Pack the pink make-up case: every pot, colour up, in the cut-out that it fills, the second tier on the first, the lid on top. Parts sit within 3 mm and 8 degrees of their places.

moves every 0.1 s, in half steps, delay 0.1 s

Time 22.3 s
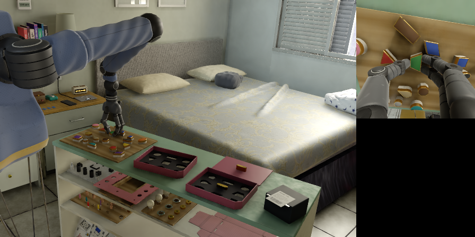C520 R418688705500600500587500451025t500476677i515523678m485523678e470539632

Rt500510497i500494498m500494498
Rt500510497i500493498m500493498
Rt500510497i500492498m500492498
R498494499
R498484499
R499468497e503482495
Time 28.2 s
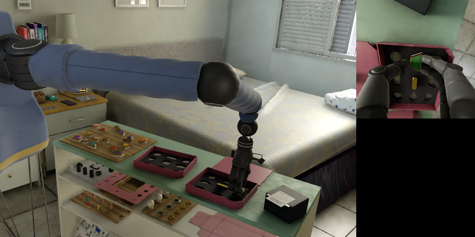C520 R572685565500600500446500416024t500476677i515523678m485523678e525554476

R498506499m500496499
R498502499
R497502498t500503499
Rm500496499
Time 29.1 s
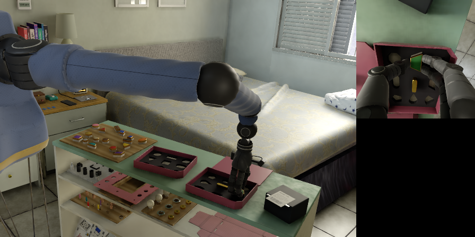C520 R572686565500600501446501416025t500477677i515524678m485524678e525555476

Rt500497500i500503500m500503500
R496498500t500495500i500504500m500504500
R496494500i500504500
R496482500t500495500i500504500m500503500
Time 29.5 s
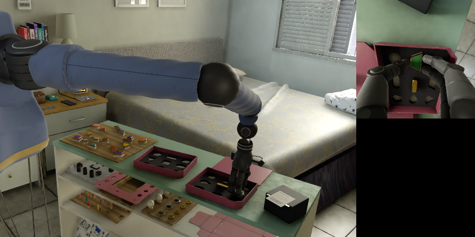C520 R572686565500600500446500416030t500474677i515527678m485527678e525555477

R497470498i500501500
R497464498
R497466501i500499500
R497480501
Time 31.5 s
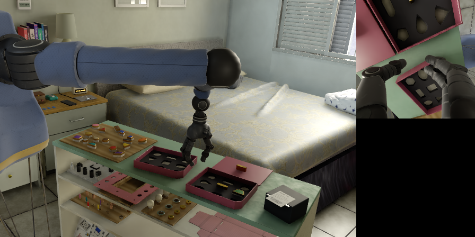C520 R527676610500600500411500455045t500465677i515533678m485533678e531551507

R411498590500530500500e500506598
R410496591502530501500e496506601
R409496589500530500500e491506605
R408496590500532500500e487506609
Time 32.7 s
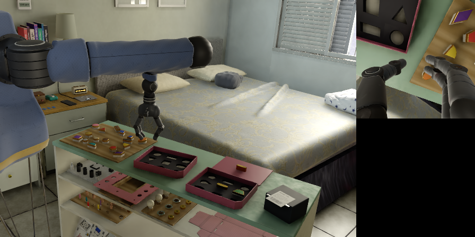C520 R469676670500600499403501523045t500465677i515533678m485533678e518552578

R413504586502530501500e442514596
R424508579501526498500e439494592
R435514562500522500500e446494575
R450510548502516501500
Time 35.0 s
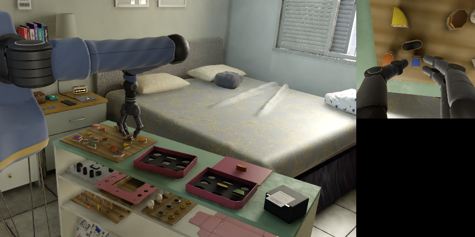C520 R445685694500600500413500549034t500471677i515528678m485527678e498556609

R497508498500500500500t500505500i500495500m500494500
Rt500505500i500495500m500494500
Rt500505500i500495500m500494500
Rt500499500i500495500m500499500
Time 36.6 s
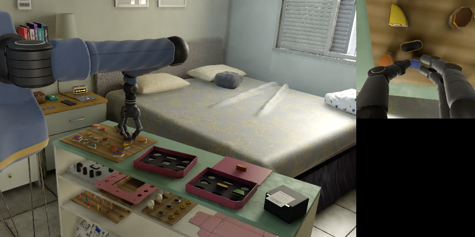C520 R445687694500600500413500549021t500477676i515521678m485520678e498558609

R499468497
R508450486e514470483
R522444469e525460468
R536450452
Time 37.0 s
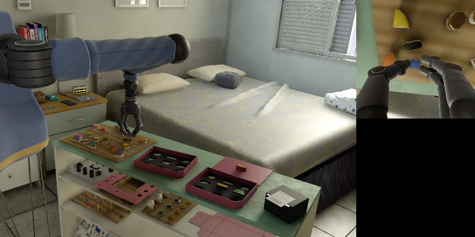C520 R447680692500600501413500549021t500477676i515521678m485520678e501551605

R550464436
R564482419
R576490405498500499500e557490406
R580496398e553490401
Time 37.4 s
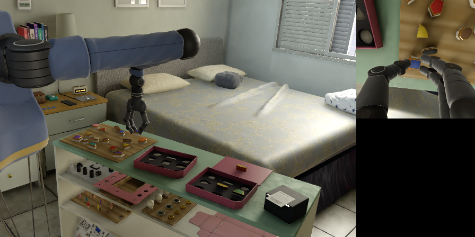C520 R459674676500600501413500549021t500477676i515521678m485520678e513547587

R579496400e552494396
R580496398498498499500e546498393
R580496398e541498390
R580500398497500498500e539504386
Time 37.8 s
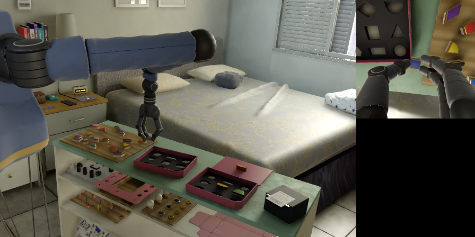C520 R475673658501600500413501549021t500477676i515521678m485520678e521545569

R581494401e532500390
R579498400e526502388
R579498400e521502381
R580498398498500499500e516506378
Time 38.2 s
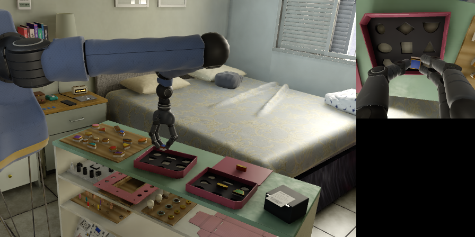C520 R493674636502600499413502549021t500477676i515521678m485520678e529545544

R579494400e510506384
R579496400e505508386
R579498400499500497500e499510387
R579498400e494514389
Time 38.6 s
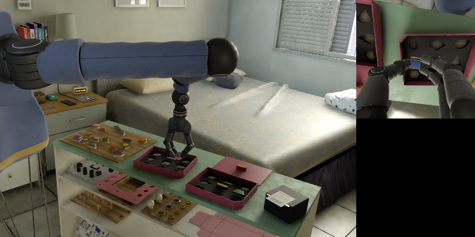C520 R512674614502600499413502548021t500477676i515521678m485520678e531546517

R579496400e489514393
R579496400e485516395
R579496400497500496500
R579498400
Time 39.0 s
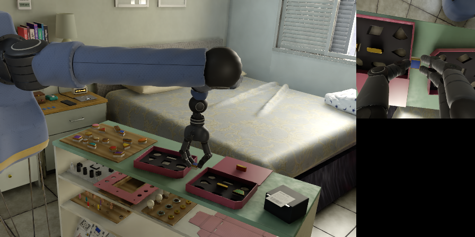C520 R530674592502600499412502548021t500477676i515521678m485520678e529548492

R579500400
R581500401
R577504403
R567510414
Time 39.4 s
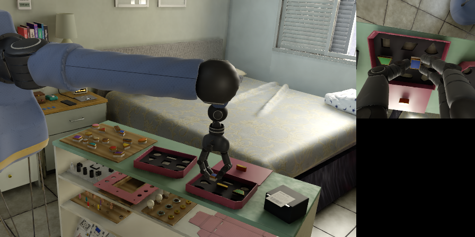C520 R550674568503600498413504548021t500477676i515521678m485520678e522554467

R555514427497498496500
R540514449
R530512464499500497500
R514508483
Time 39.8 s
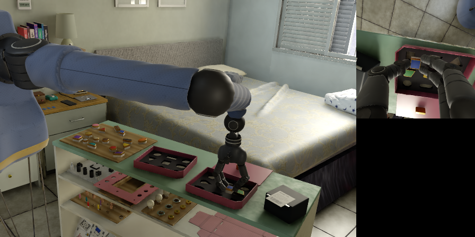C520 R562678553504600498412505548021t500477676i515521678m485520678e519557460

R501504494
R496500500
R497498501
hold
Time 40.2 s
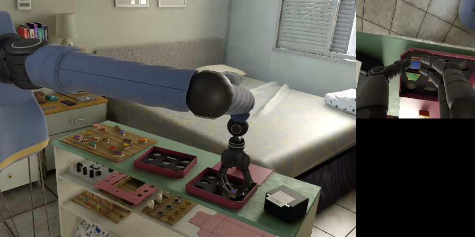C520 R563679552504600498412505548021t500477676i515521678m485520678e519557460

hold
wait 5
R497504501t500508498i500495499m500494498
R499512502t500506498i500496499
R498516499t500505498m500495498
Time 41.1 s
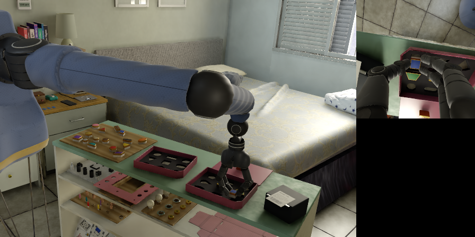C520 R563680552505600498412505548021t500477676i515521678m485520678e519557460

R498516499i500496499m500496499
R497512501t500504499i500497499
R496508500
R496504500m500496499
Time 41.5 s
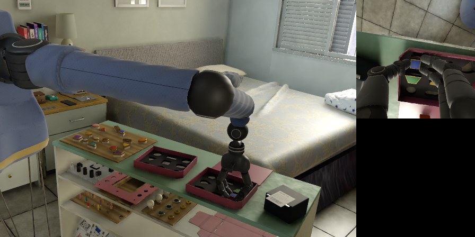C520 R564685552505600497412505548022t500477676i515522678m485520678e520558462

Ri500498499
R497498501t500504499m500497499
hold
hold
hold
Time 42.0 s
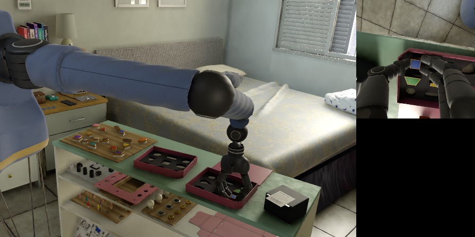C520 R563685552505600498412505548022t500476677i515522678m485520678e520558462

Rt500502500i500499500m500498500
R498494499t500501500i500499500m500499500
Rt500499500i500502500m500502500
Rt500497500i500503500m500503500
R496494500i500503500
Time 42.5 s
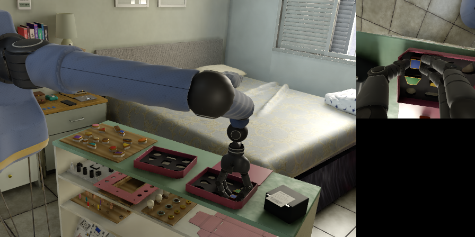C520 R564685552505600498412505548025t500475677i515523678m485522679e520558462

R496492500m500504500
R498482499
R498472499
R496468500
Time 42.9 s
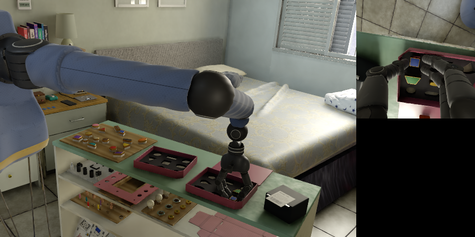C520 R564684552505600498412505548030t500473677i515525678m485525679e520558461

R496472500
R498482499
R498492499
hold
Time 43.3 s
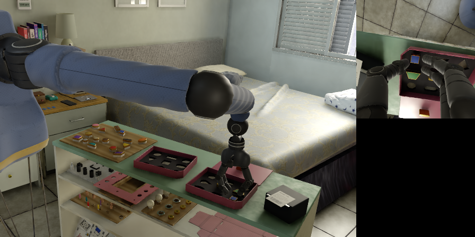C520 R563679552505600498412505548030t500473677i515525678m485526679e519557460

hold
R488492514t500497500i500503500m500503500
R473488531500502500500t500490500i500510500m500509500
R461486549500504500500
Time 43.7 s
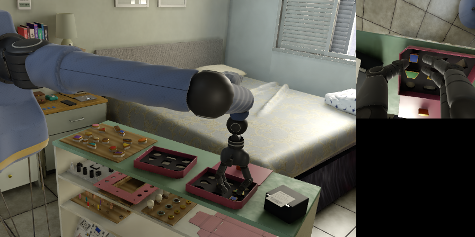C520 R562678554505600498412505548033t500471677i515527678m485527679e519557460

R449486563500504500500m500506499
R436486581500506500500m500503499
R426488596501508503500e526484576
R420492602501508503500e528480589
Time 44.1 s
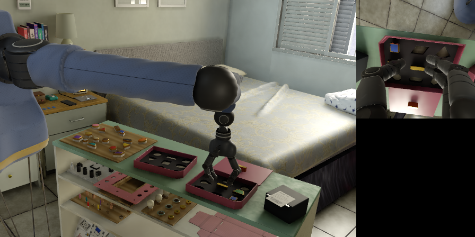C520 R550676569505600498414505552049t500463677i515535678m485535678e523556469

R420494602502506501500e525482594
R420496602502506501500
R421496600501508503500
R420498602501508503500
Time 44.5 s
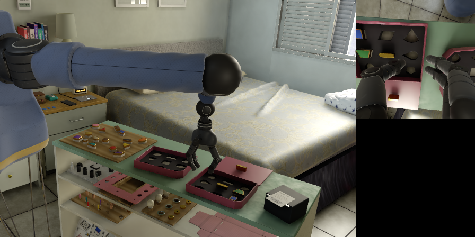C520 R533676592504600498417504556050t500463677i515535678m485535678e529552489

R423496601502508501500e511496607
R422496598502506501500e506494607
R420496602502506501500e503498609
R421496600502508501500e498500609
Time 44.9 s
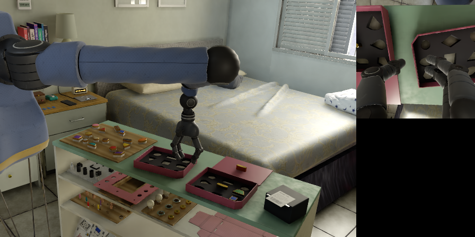C520 R517676614503600498421504561050t500463677i515535678m485535678e531550514

R421496600502508501500e494502609
R423496601502506501500e488504610
R421498600501506503500e483504612
R421498600501508503500e479508607
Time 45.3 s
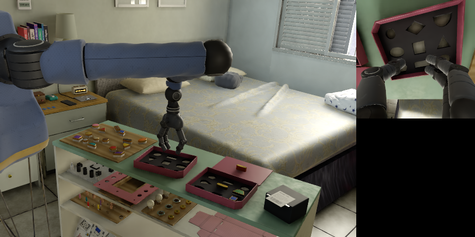C520 R500676636502600498424503565050t500463677i515535678m485535678e530550539

R420496602502508501500e474512607
R423496601503508499500e471510605
R423494601503506499500e463506607
R419504599502506501500e460514604
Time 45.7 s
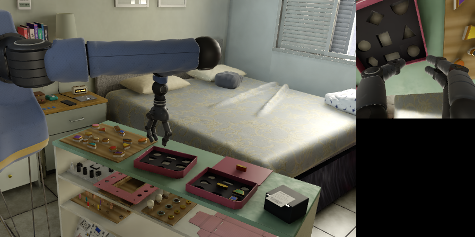C520 R483675658501600499428502569050t500463677i515535678m485535678e524550564

R423506597502506501500e457522597
R432506588503506502500e456518586
R443516569502506501500e463518571
R459512553e470514554
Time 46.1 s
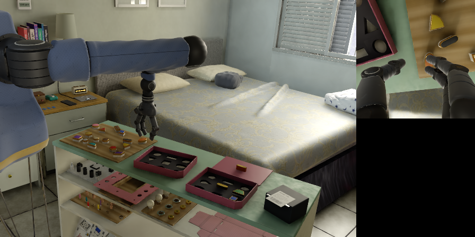C520 R467678678500600499431501573050t500463677i515535678m485535678e514553586

R470512536503502499500e478518536
R483508518
R493504505
hold
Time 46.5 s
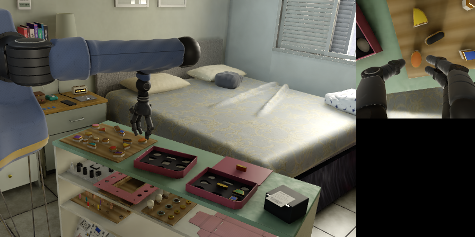C520 R462680685500600500433500574050t500463677i515535678m485535678e508556595

R498498499
hold
hold
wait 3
R497498496
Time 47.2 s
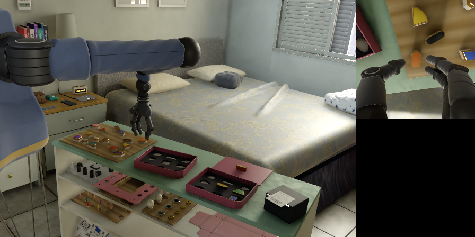C520 R462681685500600500432500574050t500463677i515535678m485535678e508556595

hold
hold
hold
R496508500t500506499i500495500m500495500
R496518500500498500500
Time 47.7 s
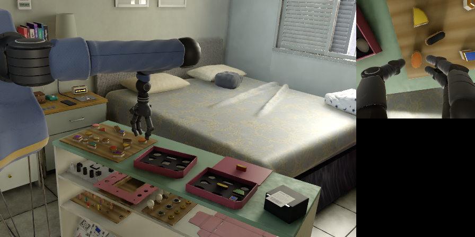C520 R462681685500600500432500574050t500463677i515535678m485535678e509557595

R497524498t500506500i500495500
R498522499t500505500i500495500m500495500
R498516499t500505500i500495500
R497508501t500505500i500495500m500496500
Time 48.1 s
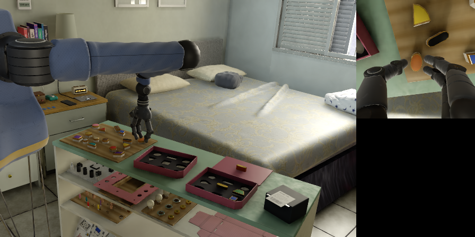C520 R462686685500600500432500573036t500471677i515529678m485529678e508560595

R497502501t500505500i500495500m500496500
Rt500505500i500495500m500496500
Rt500501500i500499500m500496500
Rt500502499i500498499m500499500
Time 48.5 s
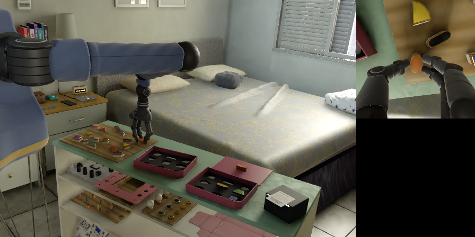C520 R462687685500600500432500573028t500475677i515525678m485525678e508560595

Rt500506498i500495498m500497499
Rt500510497i500492498m500494498
Rt500510497i500492498m500493498
Rt500510497i500492498m500493498
R497494498
R497482498
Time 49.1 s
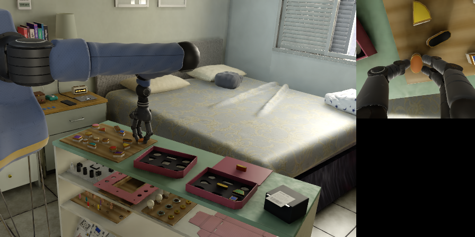C520 R462687685500600500432500573026t500476677i515524678m485525678e508560595

R499468497
R508452486500508500500
R519446470500516500500
R534450452498524499500
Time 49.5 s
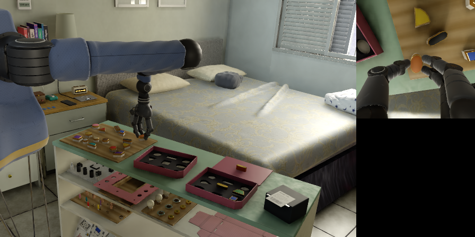C520 R464680683500600500435500576025t500476676i515524678m485525678e510557593

R546464439498532499500
R558480420500542500500
R568490407499548502500
R575494400497552501500
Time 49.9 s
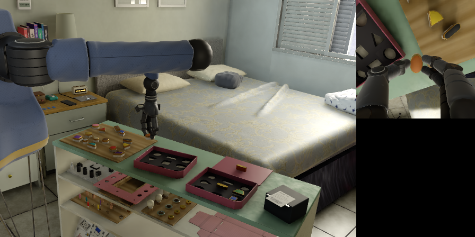C520 R475674668500600501457499590025t500476676i515524678m485525678e518555578

R572496401498552499500
R571498402498552499500e530452402
R574498401498554499500e525450402
R574496401498552499500e524492387
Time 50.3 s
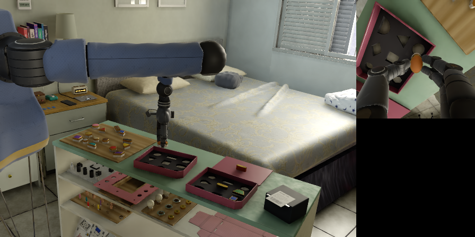C520 R492674647500600500496500600025t500476676i515524678m485525678e527553554

R569506401498550499500e521514385
R564510414500544500500e512516401
R553510431500538500500e506510423
R536514449498528499500
